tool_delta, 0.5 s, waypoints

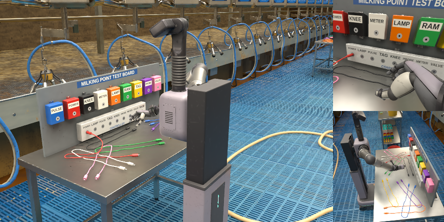R -195 643 1832, -59 70 -41, -70 -20 68, 29, tips 13 11 105, 13 68 105, 5 36 62, -8 34 55. Base. Camera 1530, 0 30 95, 100 0 0

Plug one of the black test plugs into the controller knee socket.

R399564466524501508501t500500500i500500500m500500500r500500499 B500500500
